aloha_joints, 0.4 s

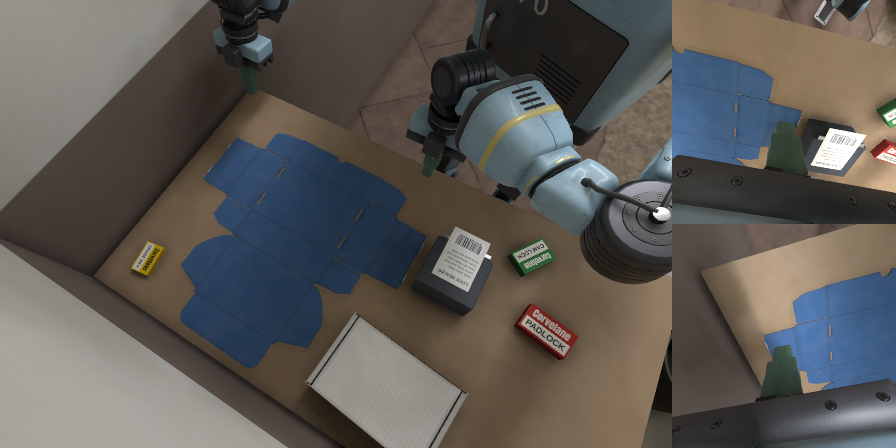R joints 49 43 -25 94 54 -100 1, 508 -363 160, 16 8 -98, -38 93 2, 0. L joints 94 17 -98 118 -111 91 -55, 341 35 163, 16 8 -98, -38 92 2, 0. Torso joints 497. Base. Camera 694 264 818, -20 -34 -92, -81 59 -5
[1.636, 0.302, -1.716, 2.065, -1.932, 1.590, -0.960, 0.00, 0.862, 0.757, -0.442, 1.646, 0.949, -1.747, 0.013, 0.00, 0.497, 0.000, 0.000, 0.000]

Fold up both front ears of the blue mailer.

[1.726, 0.298, -1.661, 2.154, -1.970, 1.681, -0.890, 0.00, 0.940, 0.799, -0.389, 1.768, 0.971, -1.780, 0.059, 0.00, 0.455, 0.000, 0.000, 0.000]
